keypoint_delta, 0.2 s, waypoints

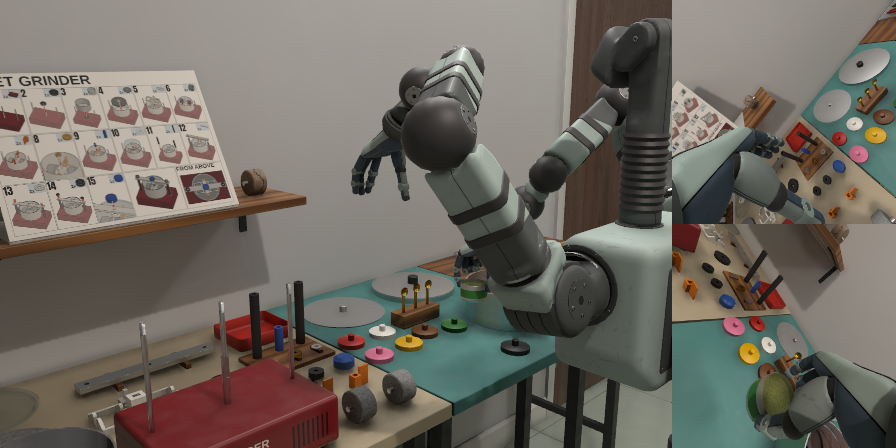R 272 429 1266, 0 100 -1, -81 0 59, 32, tips 13 8 104, 13 68 105, 5 38 53, -9 36 47. L 81 203 1113, 0 100 0, 64 0 -77, 81, tips 13 10 103, 18 -89 104, 3 -89 105, -11 -90 102. Base. Camera 573, -1 23 97, 100 2 0

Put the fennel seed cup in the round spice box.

R524500546485499504517499496t501517498i500483497m500500500r500500500 L500500500500500500500500500
